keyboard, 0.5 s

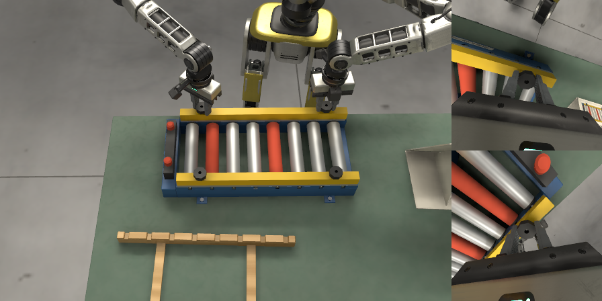R -79 1089 850, 0 100 0, -82 0 57, 32. L 280 1089 852, 0 100 0, 100 0 8, 32. Base. Camera 1204, -1 84 54, 100 1 0

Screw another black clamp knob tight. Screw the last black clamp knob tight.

R> d1 e61 x32 L> e62 x32
